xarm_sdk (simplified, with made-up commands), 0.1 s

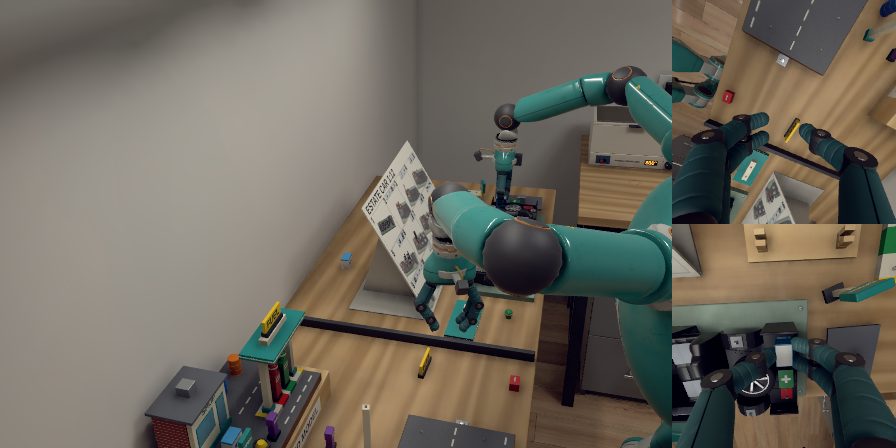R 567 -446 875, 3 -2 -100, 26 -96 2, 13, tips 0 -15 145, 12 15 146, -12 15 146. L 385 288 971, 0 0 -100, 78 63 0, 32, tips 0 25 146, 12 -24 146, -12 -24 147. Base. Camera -33 1205 1688, 52 -73 -46, -83 -55 -6
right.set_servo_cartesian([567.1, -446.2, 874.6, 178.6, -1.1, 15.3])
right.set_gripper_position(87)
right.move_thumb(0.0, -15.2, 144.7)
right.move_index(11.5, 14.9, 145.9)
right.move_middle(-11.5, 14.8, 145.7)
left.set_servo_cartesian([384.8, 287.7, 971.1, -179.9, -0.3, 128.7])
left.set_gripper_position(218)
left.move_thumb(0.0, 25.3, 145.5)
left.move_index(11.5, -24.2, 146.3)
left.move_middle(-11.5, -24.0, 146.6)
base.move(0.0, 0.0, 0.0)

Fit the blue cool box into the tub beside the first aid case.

right.set_servo_cartesian([567.1, -446.2, 868.6, 178.5, -1.0, 15.6])
right.set_gripper_position(0)
right.move_thumb(0.0, -1.2, 138.5)
right.move_index(11.5, 3.4, 142.0)
right.move_middle(-11.5, 3.7, 141.6)
left.set_servo_cartesian([384.7, 287.8, 971.2, -179.9, -0.3, 128.7])
left.set_gripper_position(219)
left.move_thumb(0.0, 25.4, 145.5)
left.move_index(11.5, -24.5, 146.2)
left.move_middle(-11.5, -24.1, 146.5)
base.move(0.0, -0.1, 0.0)
